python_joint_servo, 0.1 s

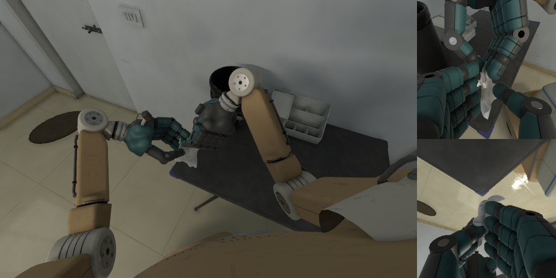R joints 16 11 112 49 -112 -148, 450 -117 961, 5 55 -83, -100 8 -1, 0, tips 0 -15 181, 43 7 184, 14 7 184, -14 7 184, -43 7 184. L joints 25 -3 83 58 -104 10, 465 -52 945, -21 -81 -54, -97 25 0, 23, tips 0 25 180, 43 -24 183, 14 -24 183, -14 -24 183, -43 -24 183. Torso joints 599. Camera 89 -27 1488, 55 -20 -81, -35 -94 0
right.servo_j([0.280, 0.194, 1.952, 0.854, -1.952, -2.578])
right.gripper.move(0.000)
right.move_thumb(0.000, -0.015, 0.181)
right.move_index(0.043, 0.007, 0.184)
right.move_middle(0.014, 0.007, 0.184)
right.move_ring(-0.014, 0.007, 0.184)
right.move_little(-0.043, 0.007, 0.184)
left.servo_j([0.434, -0.053, 1.444, 1.008, -1.813, 0.173])
left.gripper.move(0.023)
left.move_thumb(0.000, 0.025, 0.180)
left.move_index(0.043, -0.024, 0.183)
left.move_middle(0.014, -0.024, 0.183)
left.move_ring(-0.014, -0.024, 0.183)
left.move_little(-0.043, -0.024, 0.183)
torso.move(0.599)

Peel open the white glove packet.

right.servo_j([0.280, 0.194, 1.952, 0.855, -1.951, -2.578])
right.move_thumb(0.000, 0.014, 0.165)
right.move_index(0.043, -0.006, 0.178)
right.move_middle(0.014, -0.006, 0.178)
right.move_ring(-0.014, -0.006, 0.178)
right.move_little(-0.043, -0.006, 0.178)
left.gripper.move(0.027)
left.move_thumb(0.000, 0.028, 0.180)
left.move_index(0.043, -0.024, 0.184)
left.move_middle(0.014, -0.025, 0.183)
left.move_ring(-0.014, -0.025, 0.183)
left.move_little(-0.043, -0.024, 0.184)
